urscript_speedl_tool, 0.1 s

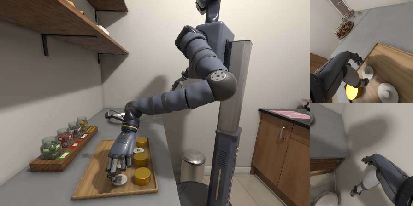R 236 174 1387, 0 100 0, -78 0 63, 96, tips 15 -12 123, 21 106 124, 4 106 125, -13 107 122, -28 104 102. L -117 341 421, 0 100 0, 25 0 97, 53, tips 15 -13 124, 24 -80 126, 6 -81 125, -10 -40 66, -21 -39 60. Base. Camera 395, 1 22 98, 100 -2 0

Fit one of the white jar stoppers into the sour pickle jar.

speedl(in_tool([0.000, 0.000, 0.000, 0.00, 0.00, 0.00]), a=5) # right
rq_move(0) # right
set_thumb([0.000, 0.000, 0.000]) # right
set_index([0.000, 0.000, 0.000]) # right
set_middle([0.000, 0.000, 0.000]) # right
set_ring([0.000, 0.000, 0.000]) # right
set_little([0.000, 0.000, 0.000]) # right
speedl(in_tool([-0.004, -0.001, 0.013, 0.00, 0.00, 0.00]), a=5) # left
rq_move(127) # left
set_thumb([-0.001, -0.039, 0.000]) # left
set_index([0.000, 0.041, 0.000]) # left
set_middle([0.000, 0.041, 0.000]) # left
set_ring([0.000, 0.000, 0.000]) # left
set_little([0.000, 0.000, 0.000]) # left
set_base([0.000, 0.000, 0.00])
